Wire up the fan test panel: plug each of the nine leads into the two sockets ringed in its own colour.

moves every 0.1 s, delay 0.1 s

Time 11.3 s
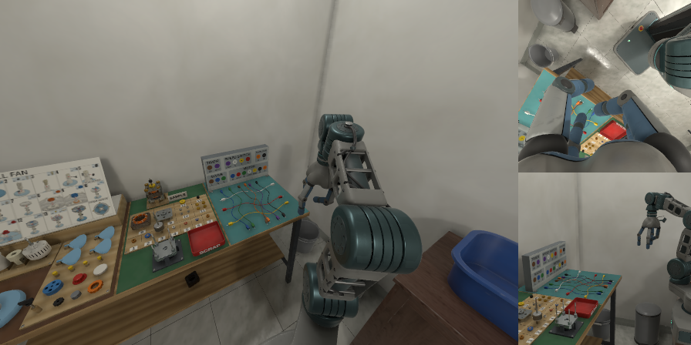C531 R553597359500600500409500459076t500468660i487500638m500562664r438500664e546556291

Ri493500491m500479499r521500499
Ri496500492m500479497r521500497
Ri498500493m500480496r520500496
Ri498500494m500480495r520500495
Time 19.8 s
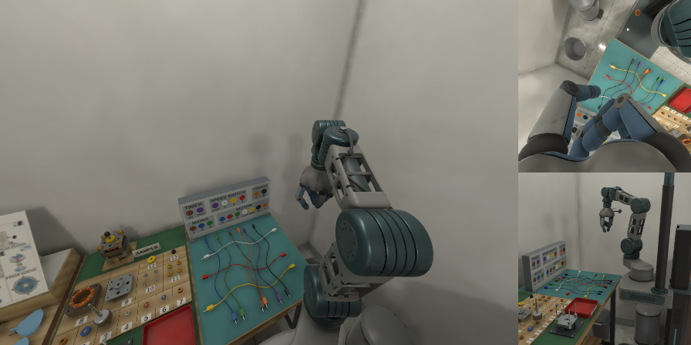C531 R549601362500600505401500489021t500478658i478500594m500518658r518500623e548556289

R486511505504526503500e509501494
R485512504504528504500e511501494
R484513503504529504500e513501494
R483514503504530505500e513501494
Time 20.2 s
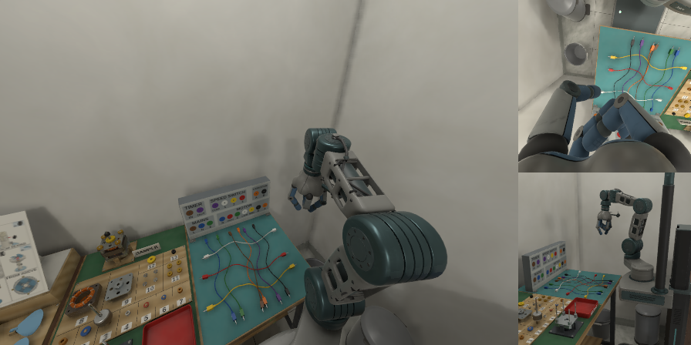C531 R543607364499599510403496525021t500478658i478500594m500518658r518500623e552557287

R482514502505531506500e514501494
R482514500505533507500e514501493
R482514499505534508500e514501494
R482514498504534509500e514501495
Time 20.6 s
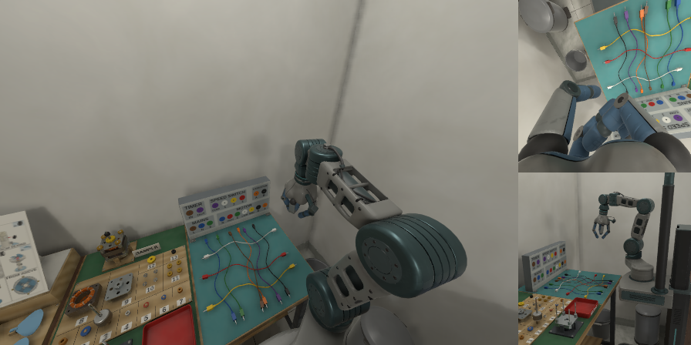C531 R536613365498598518425487564021t500478658i478500594m500518658r518500623e557557285

R482515497504534510500e514501495
R482515496504534511500e515501495
R483514495504534512500e515501496
R484514494503533513500e515500495
